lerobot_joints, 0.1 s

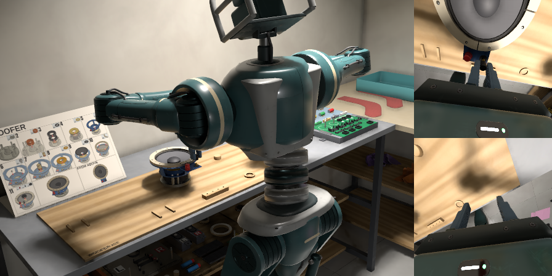R joints 83 83 -91 132 -97 85 -112, 316 -322 155, 0 -1 -100, -32 -95 1, 60. L joints 86 17 -96 109 -97 84 -88, 358 4 137, 0 0 -100, -1 -100 0, 15. Torso joints 448. Base. Camera -864 908 776, 74 -58 -36, -63 -77 -6
{"right_j1.pos": 82.7, "right_j2.pos": 83.0, "right_j3.pos": -91.2, "right_j4.pos": 132.2, "right_j5.pos": -96.7, "right_j6.pos": 84.7, "right_j7.pos": -111.7, "right_grip.pos": 54, "left_j1.pos": 85.5, "left_j2.pos": 17.5, "left_j3.pos": -96.2, "left_j4.pos": 109.3, "left_j5.pos": -96.7, "left_j6.pos": 84.3, "left_j7.pos": -87.9, "left_grip.pos": 13, "t1.pos": 447.9, "forward.pos": 0.0, "left.pos": 0.0, "turn_left.pos": 0.0}

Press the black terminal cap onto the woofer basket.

{"right_j1.pos": 82.6, "right_j2.pos": 83.0, "right_j3.pos": -91.3, "right_j4.pos": 132.2, "right_j5.pos": -96.7, "right_j6.pos": 84.7, "right_j7.pos": -111.7, "right_grip.pos": 54, "left_j1.pos": 85.4, "left_j2.pos": 17.5, "left_j3.pos": -96.3, "left_j4.pos": 109.3, "left_j5.pos": -96.9, "left_j6.pos": 84.1, "left_j7.pos": -88.1, "left_grip.pos": 0, "t1.pos": 447.9, "forward.pos": 0.1, "left.pos": -0.2, "turn_left.pos": 0.0}
